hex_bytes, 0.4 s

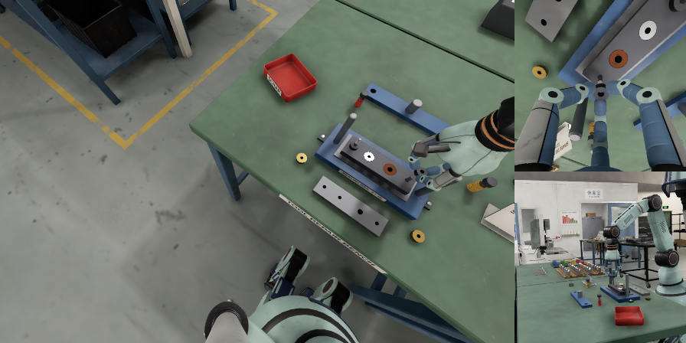R 357 435 169, 0 100 0, 43 0 90, 17, tips 0 -16 146, 15 8 146, -14 8 146. Base. Camera 534, 0 93 36, 100 0 0

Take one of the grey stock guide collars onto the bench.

7F1809687800800800FD58008008007F07FF7FE8197F97FD800800800
